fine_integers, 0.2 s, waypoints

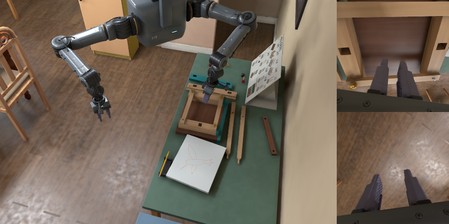R 334 -501 172, 5 3 -100, 2 -100 -3, 42. L 460 86 156, -4 -19 -98, 61 -78 13, 20. Base. Camera 1491 -616 1464, -60 26 -75, 43 90 -2
33419,-50114,17171,-31101,-292,-824,4160,45995,8641,15625,28121,9493,-1458,1987,0,0,0

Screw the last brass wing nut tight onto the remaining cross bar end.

33426,-50100,17147,-31111,-291,-823,4160,43703,11595,15613,26403,12918,-2133,5187,3,-1,1
